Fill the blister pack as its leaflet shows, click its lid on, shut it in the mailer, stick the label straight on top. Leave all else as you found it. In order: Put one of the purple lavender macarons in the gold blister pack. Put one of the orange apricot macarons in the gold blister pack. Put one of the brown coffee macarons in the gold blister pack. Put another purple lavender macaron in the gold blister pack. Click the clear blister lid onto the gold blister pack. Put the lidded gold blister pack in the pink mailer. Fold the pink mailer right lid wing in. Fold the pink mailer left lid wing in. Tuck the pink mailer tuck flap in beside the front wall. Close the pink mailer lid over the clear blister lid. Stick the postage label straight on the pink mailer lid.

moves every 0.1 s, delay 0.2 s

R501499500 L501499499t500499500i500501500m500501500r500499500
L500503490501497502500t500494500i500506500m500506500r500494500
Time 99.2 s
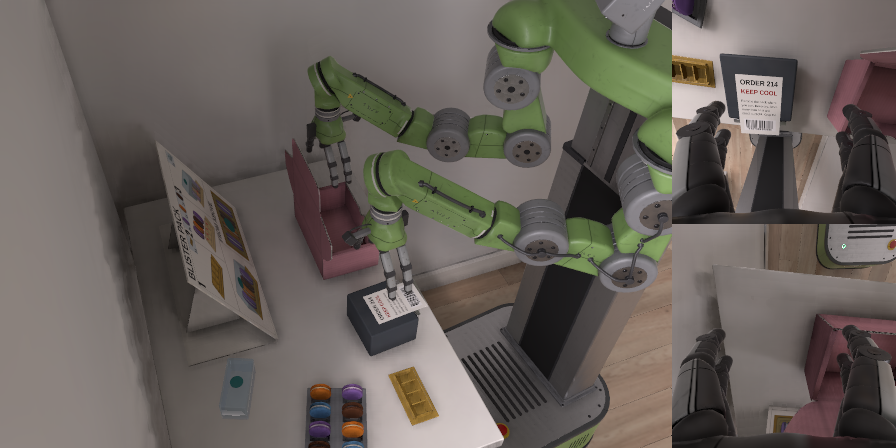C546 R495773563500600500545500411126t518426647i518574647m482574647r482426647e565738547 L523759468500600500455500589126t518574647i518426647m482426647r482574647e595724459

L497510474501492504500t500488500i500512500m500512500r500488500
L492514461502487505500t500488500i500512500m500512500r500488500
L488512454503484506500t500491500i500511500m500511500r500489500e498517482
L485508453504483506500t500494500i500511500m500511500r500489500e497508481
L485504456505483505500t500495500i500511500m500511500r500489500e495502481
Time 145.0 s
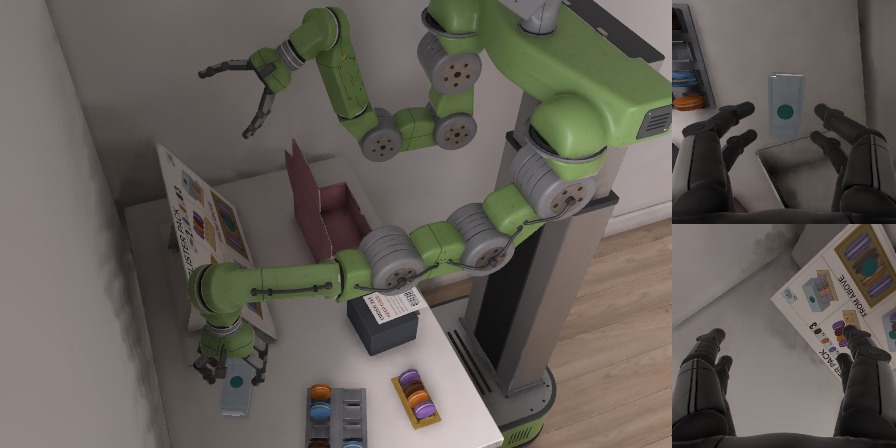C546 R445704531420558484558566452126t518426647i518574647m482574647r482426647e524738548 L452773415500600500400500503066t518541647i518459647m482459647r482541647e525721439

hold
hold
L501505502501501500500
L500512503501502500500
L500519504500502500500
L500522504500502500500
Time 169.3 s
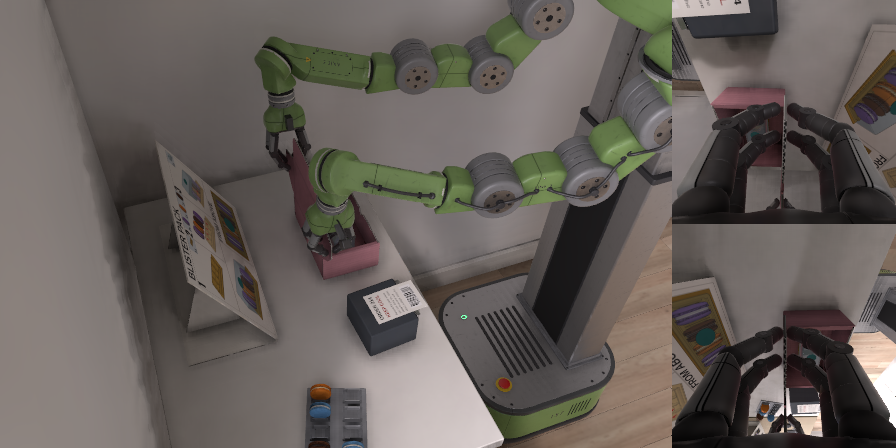C546 R472757546507598481594500534001t518493647i518510647m482510647r482490647e544707570 L495759483493598520406500465003t518509646i518490645m482490645r482509645e575713479

Rt500523486i500469481m500471481r500529481 Lt500493497i500509496m500510496r500490496
Rt500531479i500460470m500461470r500539470 Lt500495498i500507497m500508497r500493497
Rt500529480r500537472 Lt500496498i500505498m500506498r500494498
Rt500528481 Lt500497499i500504499m500505498r500495498
Ri500461472 Lt500498499i500503499m500504498r500496499
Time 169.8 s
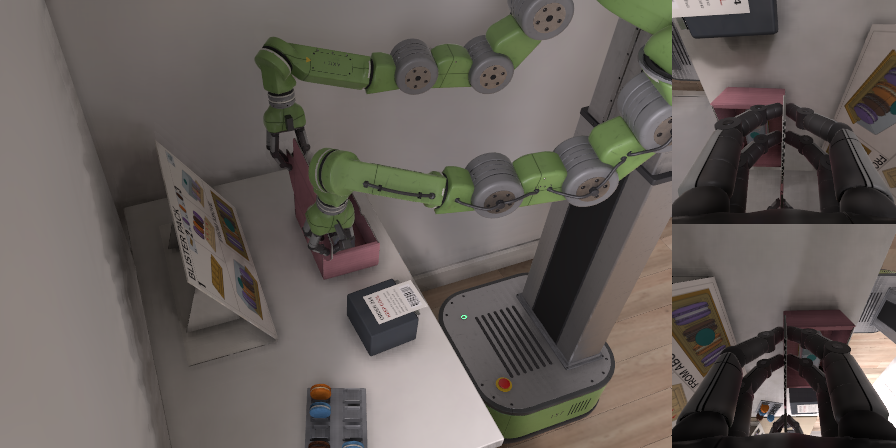C546 R473757546507598481594500534000t518496646i518508646m482507646r482494646e544707570 L495759483493598520406500465000t518507645i518492645m482492645r482507645e575713479

Li500502499m500503499r500497499
R501498500 Lt500498499r500498499
L502500500t500499499i500501499m500502499
Lr500498499
R502498500
Lt500496499i500505499m500505498r500495498
R504498501499505500500 L503499500500496500500t500494497i500508497m500508496r500491496
R506498502499512500500 L506499501500489501500t500493498i500509497m500509496
R508499502500517500500 L508499502500484501500t500495498i500507497m500508497r500492497
R509499502500519500500 L508499503500481500500i500505498m500507498r500494498
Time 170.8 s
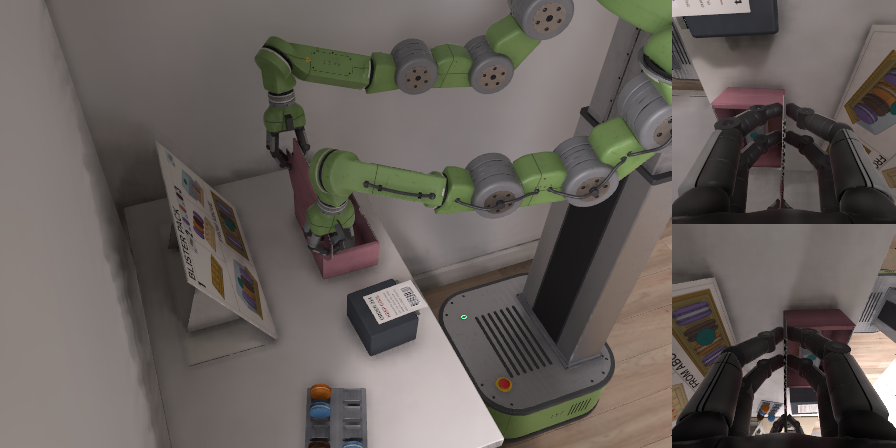C546 R473756546507598480595500532000t518496646i518508646m482507646r482494646e545707570 L495759483493598520407500464000t518508645i518492645m482492645r482508645e576713479

R509499501500520500500 L507499503500480500500t500496498i500504498m500505498r500495498
R508499501499520500500 L507500504500480500500t500497499i500502499m500504498r500498499
R508499499499520500500 L507499504500481500500t500498499i500501500m500503499r500499500
R508499499500520500500 L506499504500481500500t500498499i500499500m500503499r500501500
R508499498500520500500 L506500505500480500500t500498499m500503499
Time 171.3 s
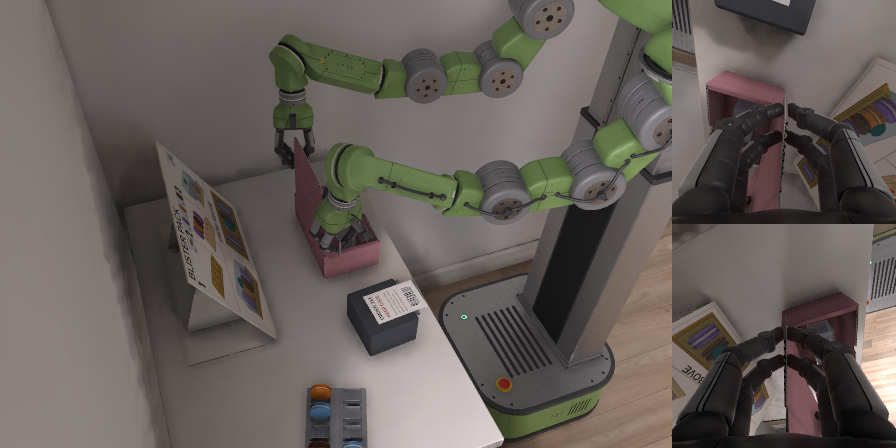C546 R476756547499598479600501500000t518496646i518508646m482507646r482495646e551714571 L498759485486598516423499436000t518508646i518493645m482491645r482507645e581720481

R508499498500519499500 L505500505500480500500r500501500
R508499497499519499500 L505499506501481500500t500496498i500501499m500504498r500498499
R508499497499519500500 L505500506501481499500t500495498i500504499m500506498r500496499
R508499496500520500500 L504500506500480499500t500494498m500507498r500495498
R507499496500520500500 L503499506500480500500t500494497i500505498m500508497r500494497
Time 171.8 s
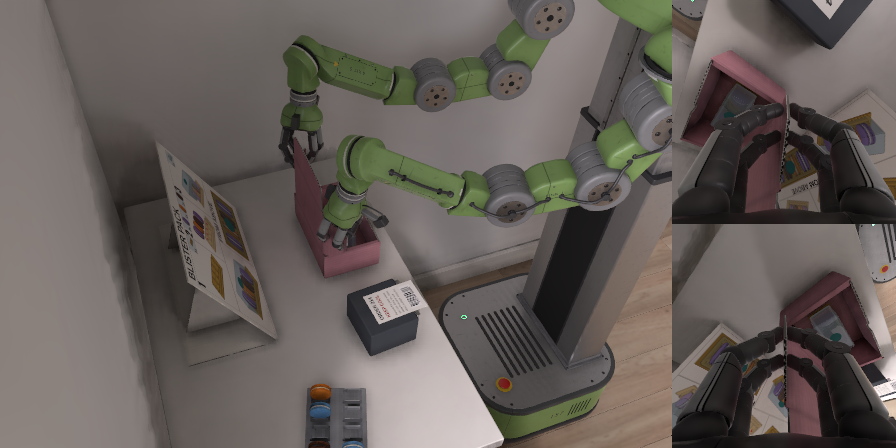C546 R479756546492598480594500466000t519496646i518508646m482507646r482495646e556720571 L500759487481598510450499414001t518510646i518492645m482491646r482508645e584725484

R507499495500520500500 L503499507500480500500r500495498
R507499495499519500500 L503499506500481501500t500495498i500503499m500506498r500497499
R506499495499519500500 L502499506500481501500t500496499i500501500m500505498
R506499495500519500500 L502499507500481501500t500495498i500502499
R506499494500519500500 L502500507500481502500t500496498i500502499
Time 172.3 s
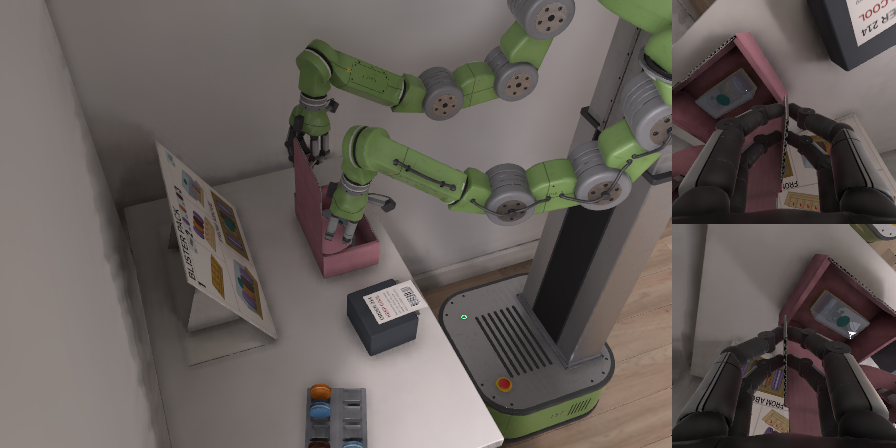C546 R482756545486598484576501435000t519496646i518508646m482507646r482494646e561725569 L501759490479598503483500402000t518509646i518494644m482492645r482507645e586727487

R506499494499519501500 L502500507500481504500i500501500m500503499r500498499
R506500495499518502500 L503501506499482506500t500498499
R507500495499517502500 L503501507499483508500t500497499
R507500496498516503500 L504502507498483510500i500502499m500504498r500497498
R507501496497514504500 L504503507497484512500r500497499
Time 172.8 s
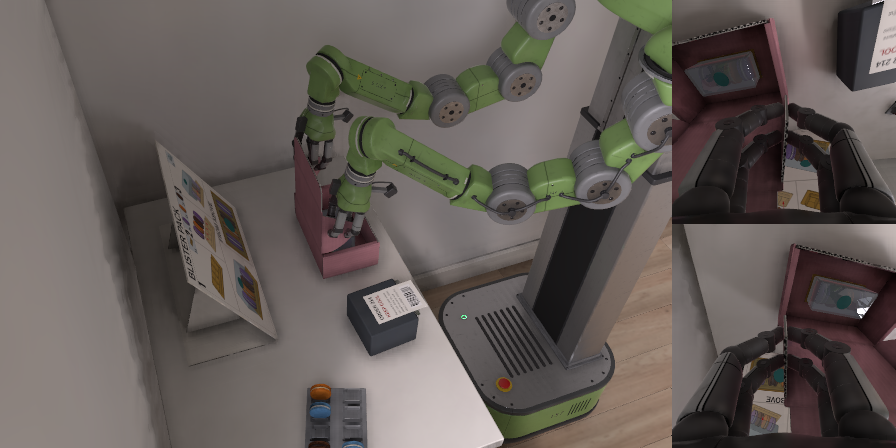C546 R484757542480597489550501413000t519496646i518508646m482507646r482494646e564729567 L502759493474596495516499401000t518509646i518493645m482491646r482508645e588730491

R508501497497512506500 L505504506496486513500
R508502499497509507500 L506505506495489515500
R508503500497506507500 L506505505495491516500t500496499i500502499r500496498
R508503500496504508500 L507506505494493517500
R509504500496503509500 L507507504494494518500
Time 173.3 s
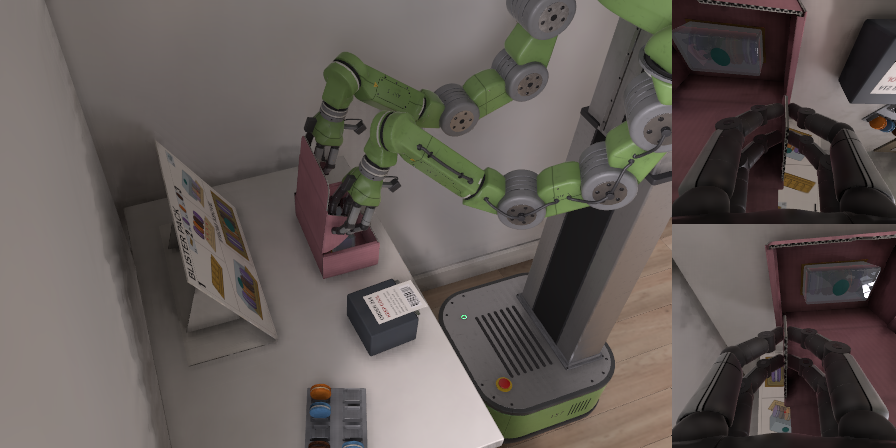C546 R487757541469595491528500404000t519496646i518508646m482507646r482495646e571735567 L503760496457588481541500409000t518509646i518493644m482492645r482508645e598739495

R509505501497502509500 L507508503493496518500t500497499r500497499
R508505502497500509500 L507508502492499518500t500498499i500501500m500503499
R508505502497499510500 L508508502491501518500r500498499
R508505502497498510500 L508509501491503518500m500502499
R507505502498498509500 L507509500491504518500i500501500r500499499
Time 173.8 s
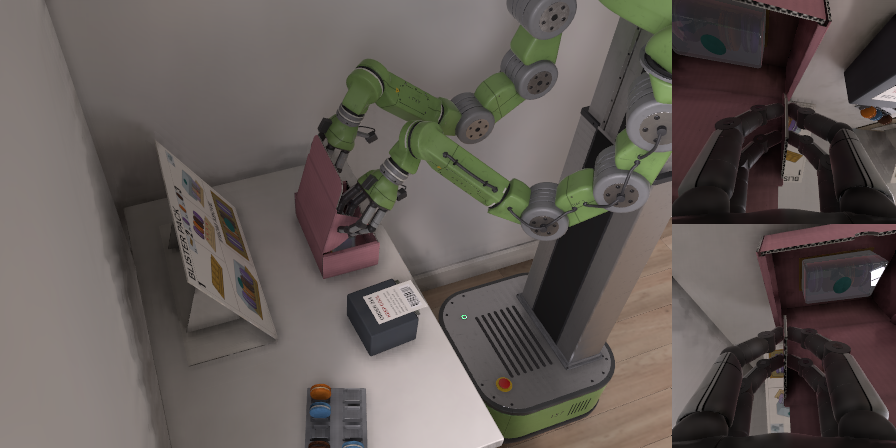C546 R490760542455588487524498403000t519496646i518508646m482507646r482494646e581744570 L505763498435569467549504413000t518508646i518493644m482491645r482508645e613749496

R506505503498497509500 L507509499491504518500r500498499
R506505502498497509500 L506509499490504517500m500504498r500497499
R506505502498498509500 L505509499490504517500i500503499
R505505502498498508500 L505509499490504518500t500497499m500505498
R505504502499498507500 L504509499491504518500
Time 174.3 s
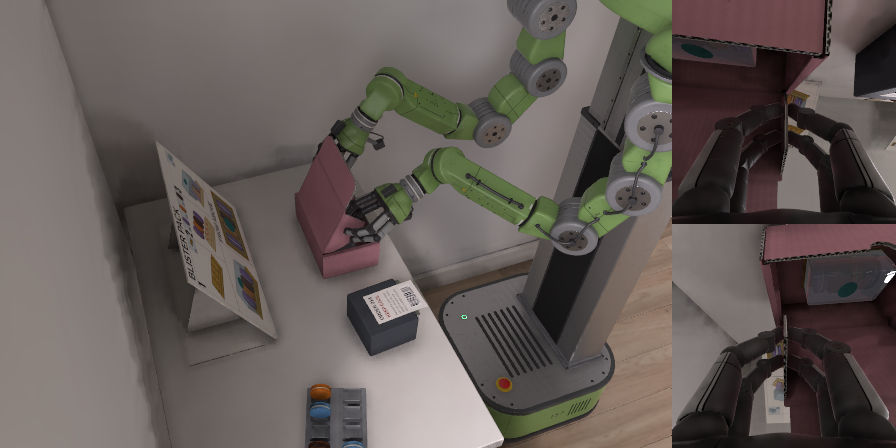C546 R493762543442580481529498404000t519496646i518508646m482507646r482494646e593750574 L508766498417541462543504410000t518508646i518492645m482491646r482508645e630756492

R504503501499498506500 L503508499491504518500m500504499
R503501501499498505500 L503507499492503514500
hold
R501499500t500527482i500461471r500536474 Lt501498499i500501499m500502499
L500501500m500501499r500498499
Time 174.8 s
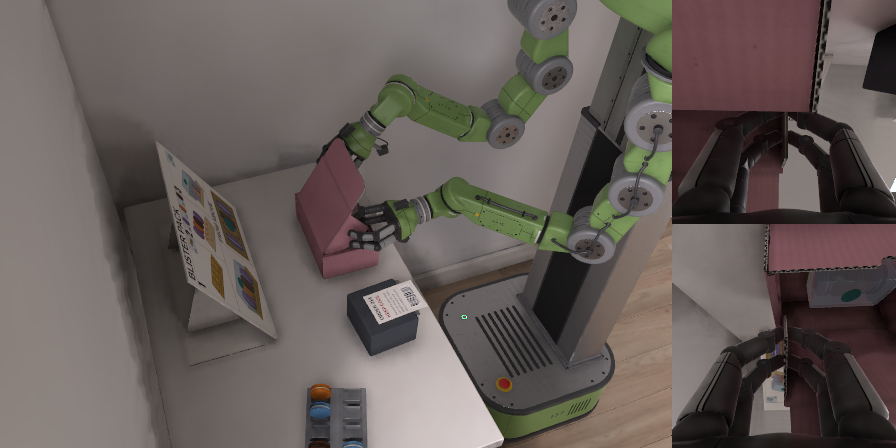C546 R494764544435572477532499405000t519496646i518508646m482507646r482494646e602753577 L509769498407509464536501407000t518508646i518493645m482492645r482508646e638759489

Lt500492496i500510495m500510495r500488494
Lt500482491i500523487m500524487r500475486
Lt500474484i500534476m500535476r500464474
Lr500464474
Li500533477
Lr500465475
